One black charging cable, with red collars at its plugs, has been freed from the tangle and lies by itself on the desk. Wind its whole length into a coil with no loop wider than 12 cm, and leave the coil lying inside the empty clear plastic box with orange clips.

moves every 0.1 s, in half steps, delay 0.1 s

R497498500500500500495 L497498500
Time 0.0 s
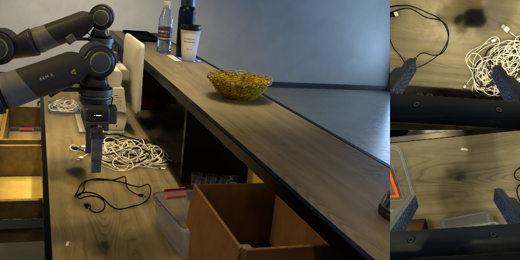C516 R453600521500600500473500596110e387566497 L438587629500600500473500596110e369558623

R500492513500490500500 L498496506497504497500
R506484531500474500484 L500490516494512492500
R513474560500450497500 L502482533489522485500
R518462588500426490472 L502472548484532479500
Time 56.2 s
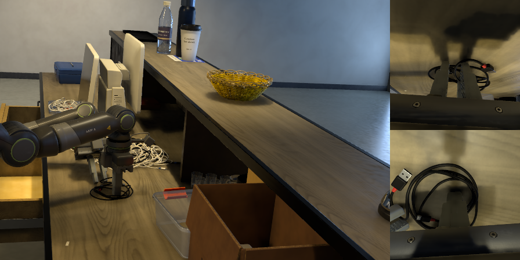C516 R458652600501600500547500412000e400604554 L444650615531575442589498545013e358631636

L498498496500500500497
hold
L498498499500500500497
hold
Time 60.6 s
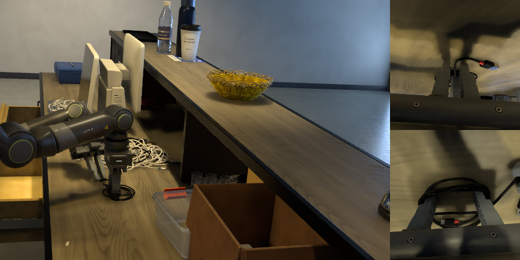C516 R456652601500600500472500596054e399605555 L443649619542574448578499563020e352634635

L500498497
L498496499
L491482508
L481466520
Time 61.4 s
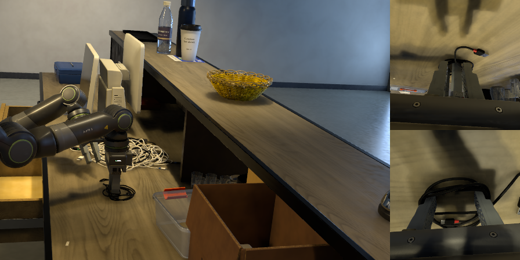C516 R456652601500600500488500599054e399605555 L434635630541575448580499561020e349630651

R498498496501604498500 L458430554502510501500
R498500496500608500500 L458432554500510503500
R498500496500610500500 L458430554500510503500
R500498497500610500500 L459434552502510501500
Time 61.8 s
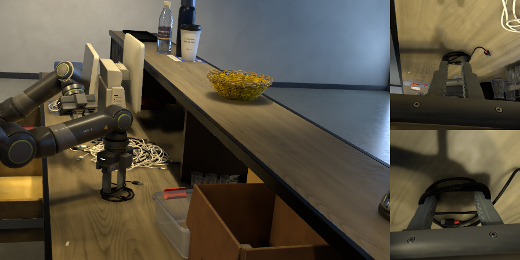C516 R456652601500600500564500577054e399606555 L425620642536576446584500555020e346620670

R497498497500610500500 L466446542502508501500
R497498497501608498500 L476460526
R498498496501608498500 L488480511500502500500
R498498496500608500500 L496494502500502500500
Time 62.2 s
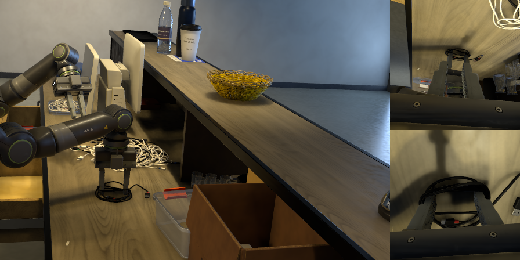C516 R456652601500600500600500504054e399606555 L420611649533576445586500551020e343612680

R498498496500610500500
R498498499501602498500
R497498497501562498500
R497498497500522500500
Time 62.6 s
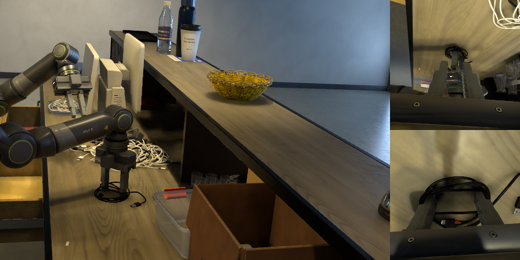C516 R456652601501600500580500440054e399606554 L420611649533577445586500551020e343612680

hold
hold
R497498497500498500497
hold
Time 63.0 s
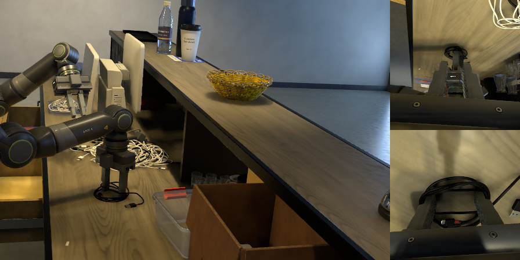C516 R456652601500600500579500438054e399606555 L420611649533577445586500551020e343612680

hold
hold
hold
R500498497501500498497
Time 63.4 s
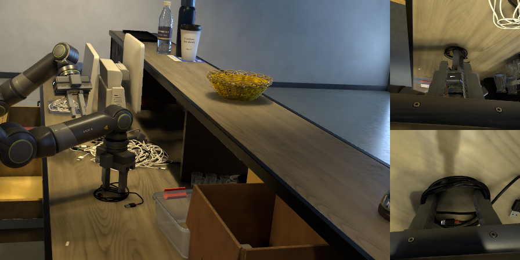C516 R456652601500600500579500439051e399606555 L420611649533577445586500551020e343612680

hold
R497498497500500500497
hold
R497498497500500500497
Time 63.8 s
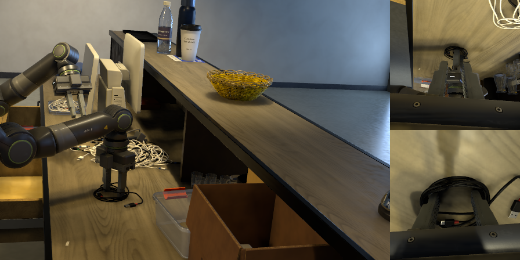C516 R456652601500600500579500439045e399606555 L420611649533577445586500551020e343612680

hold
R498498496500500500497
hold
R498498496500500500497
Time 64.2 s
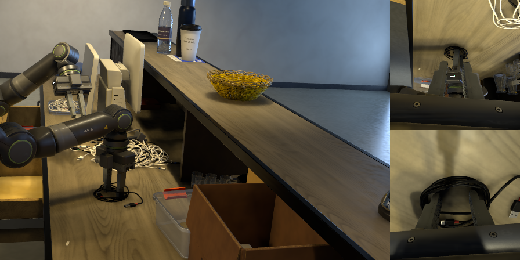C516 R456652601500600500579500439039e399606555 L420611649533577445586500551020e343612680

hold
R497498497500500500497
hold
R498498499500500500497
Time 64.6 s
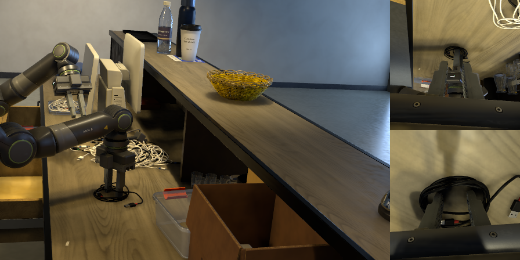C516 R456652601500600500579500439033e399606555 L420611649533577445586500551020e343612680

R498494499
R498478496
R498460496
R502446491
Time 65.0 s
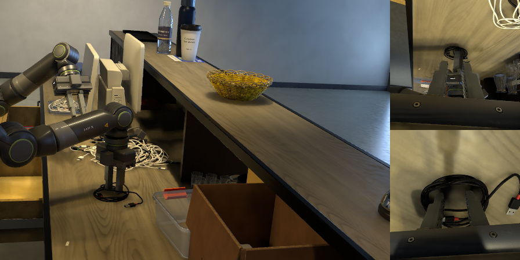C516 R456647601500600500579500439030e399605555 L420611649533577445586500551020e343612680

R508442484502504501500
R524458465502508501500
R541480448500510500500
R547490440500512500500
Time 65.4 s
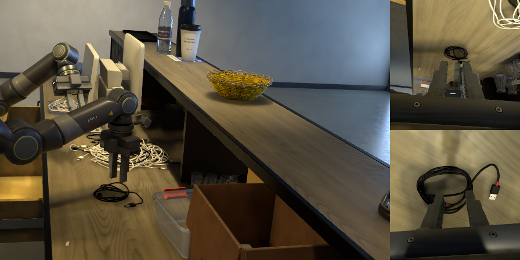C516 R461639594500600500576500435030e405602551 L420611649533577445586500551020e343612680

R547494440500512500500
R539494449500510500500
R528494463500506500500
R512496479
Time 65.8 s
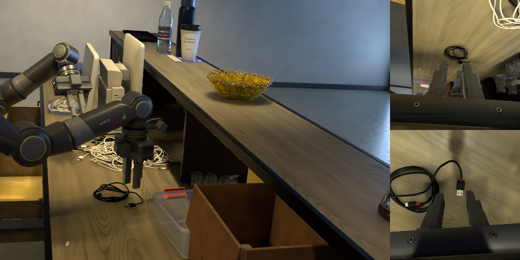C516 R470638584500600500571500429030e411600544 L420611649533577445586500551020e343612680

R502498491501502498500
hold
hold
R496520499
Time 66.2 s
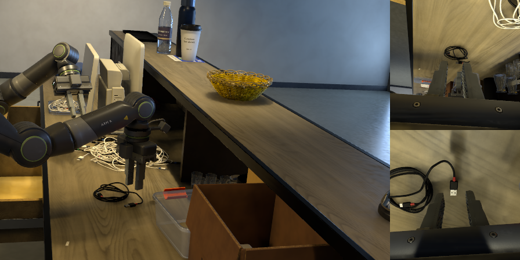C516 R471638583500600501570500429030e411601543 L420611650533577445586500551020e343612680

R494540501
R492550501
R494550501
R496538499
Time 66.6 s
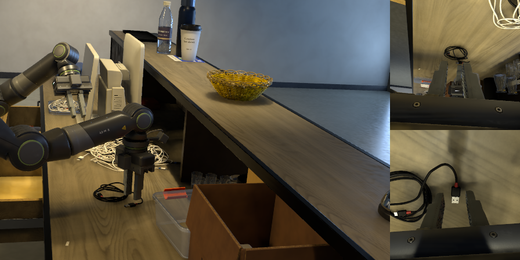C516 R470648584500600501570500429030e409603544 L420611649533577445586500551020e343612680

R497524497500500500494
hold
hold
R498498496
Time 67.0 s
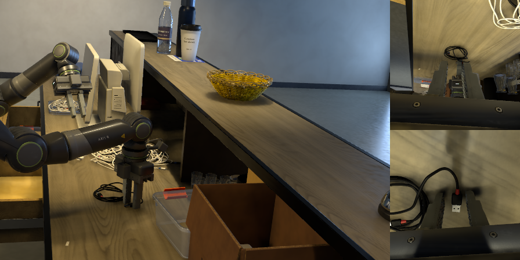C516 R470652584500600500570500429030e409604544 L420611649533577445586500551020e343612680

hold
hold
R497498497
R497498497500500500494
hold
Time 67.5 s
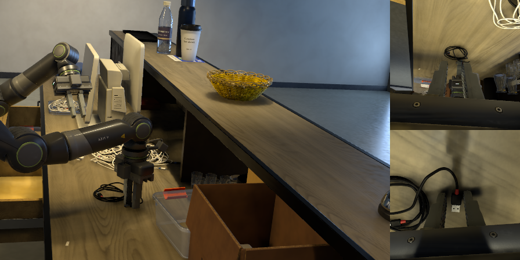C516 R470652584500600500570500429018e409604544 L420611649533577445586500551020e343612680

R497498497500500500494
hold
R497498497500500500495
hold
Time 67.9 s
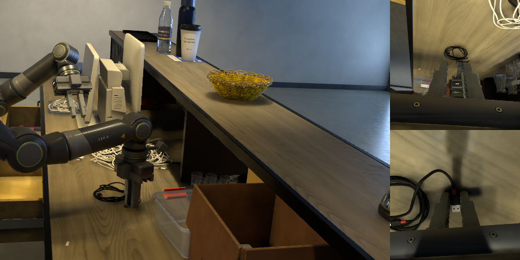C516 R470652584500600500570500429014e409604544 L420611649533577445586500551020e343612680

R497498497501500498495
hold
hold
hold
R515490497500456500500
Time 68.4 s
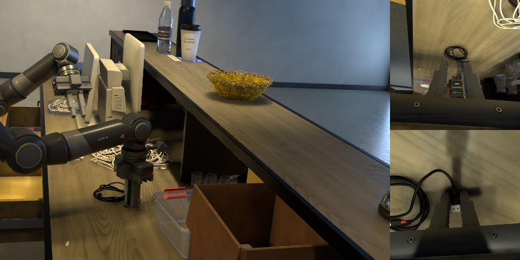C516 R470652584500600501570500429014e408605544 L420611649533577445586500551020e343612680

R532482496500410500500
R538480498500396500500
R536484507501396498500
R533486514502398491500
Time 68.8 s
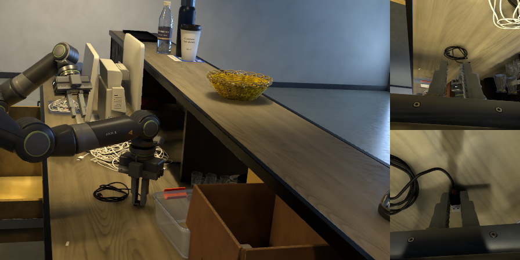C516 R477649584500600500599500484014e416592545 L420611649533577445586500551020e343612680

R527488517503398487500
R519492524504396483500
R514492530502396481500
R509496536500396482500
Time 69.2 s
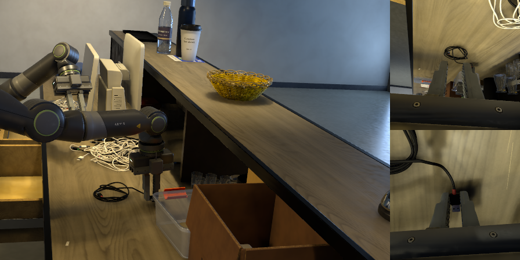C516 R484647590509599505580490559014e416587547 L420611649533577445586500551020e343612680

R504492542497398479500
R497492544494398479500
R489494545491398480500
R483490546489400478500
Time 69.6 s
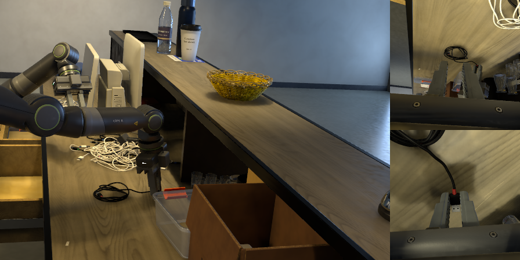C516 R486646600517598512513486598014e415582552 L420611649533577445586500551020e343612680

R476494545487400479500
R471494541484400479500
R465492539483400480500
R460494532480400483500
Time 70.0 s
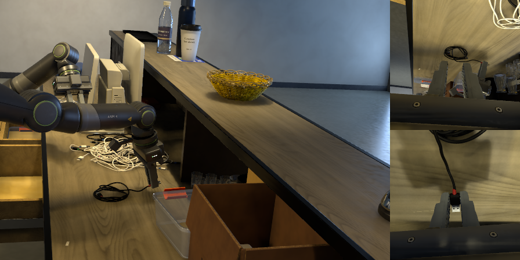C516 R481646611522596517439500579014e411585556 L420611649533577445586500551020e343612680

R456492528477400487500
R452494520475400492500
R450494513475400495500
R446494502476400498500
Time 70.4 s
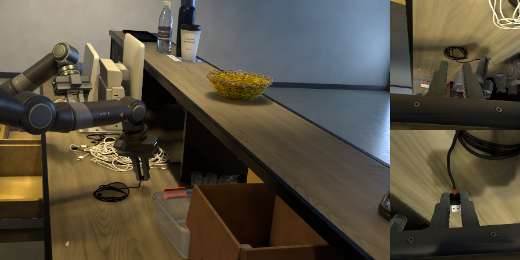C516 R472645618518597515402516513014e408585561 L420611649533577445586500551020e343612680

R443494494476398501500
R443494484476398504500
R444494477479398506500
R450496469485396509500
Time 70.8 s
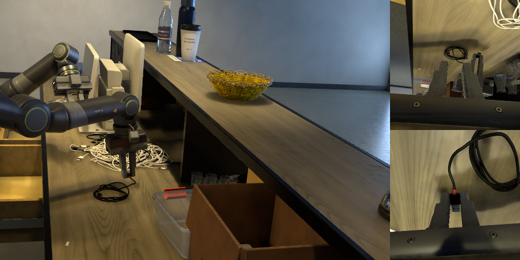C516 R461644617508599507422510438014e403592562 L420611649533577445586500551020e343612680

R457498464491396511500
R463504459501396506500
R469508456509396502500
R477510452506396499500
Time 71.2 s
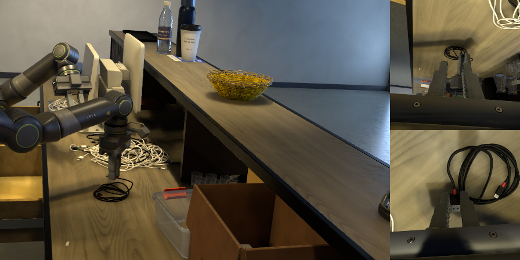C516 R452645609499600506490506401014e398604557 L420611649533577445586500551020e343612680

R484510456499404494500
R492506472498440496500
hold
hold
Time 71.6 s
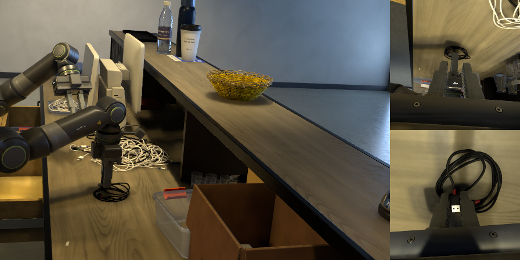C516 R450646602498600505545506411014e395609555 L420611649533577445586500551020e343612680

hold
R504504493495502496500
R507506488489502494500
R508506491493502496500
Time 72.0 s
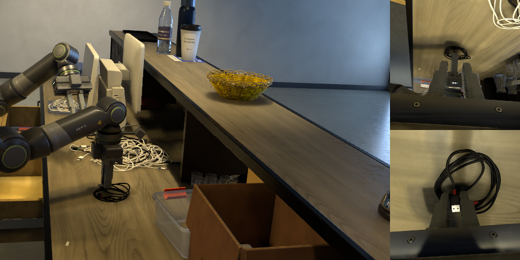C516 R450647602499600502544502410014e395609556 L420611649533577445586500551020e343612680

R506504492498502499510
R504504493
hold
hold
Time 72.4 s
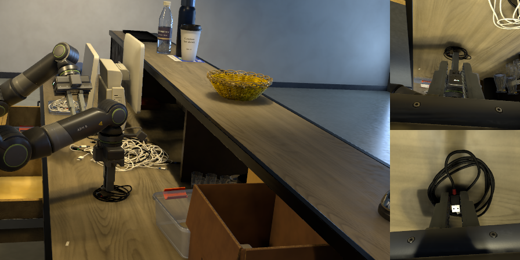C516 R452648601500600500543500410015e396608555 L420611649533577445586500551020e343612680

hold
hold
R497494497
R497474497500504500500
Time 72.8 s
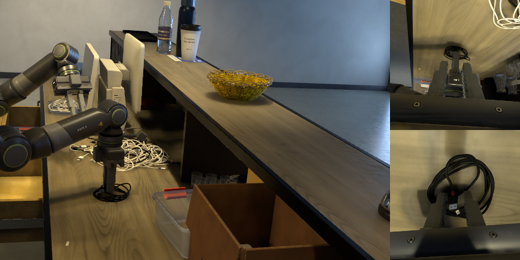C516 R452648601500600500543500410024e396608555 L420611649533577445586500551020e343612680

R498456496500514500500
R501452498500538500500
R503460500500564500500
R504476501500586500500
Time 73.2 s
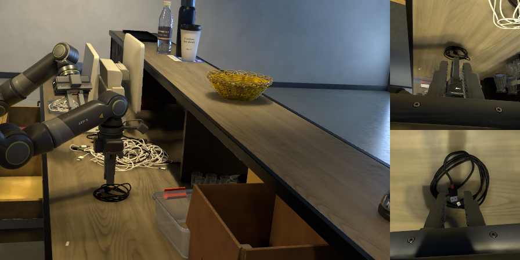C516 R452640601500600500523500403024e398605556 L420611649533577445586500551020e343612680

R506490502500602500503
R507494504500608500500
R507496504500608500500
R506496505501608498500
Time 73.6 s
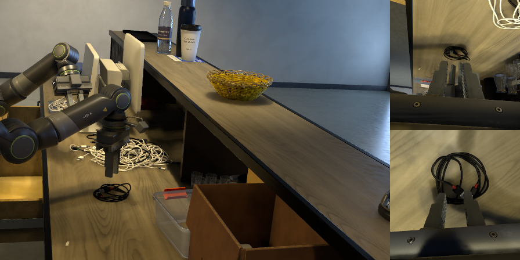C516 R454638602500600500449500414027e400602556 L420611649533577445586500551020e343612680

R506496505501610498500
R505496504500610500500
R506494502500608500503
R507494504500608500500
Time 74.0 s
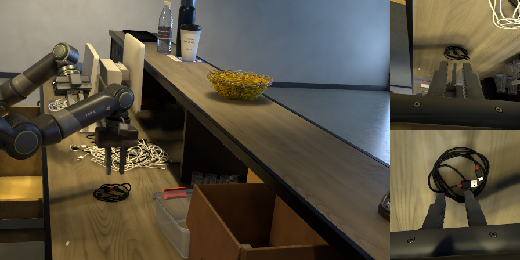C516 R456637604500600500402500481030e402600557 L420611649533577445586500551020e343612680

R507496504500610500500
R507496504501610498500
R506496502501610498500
R506496502500608500500
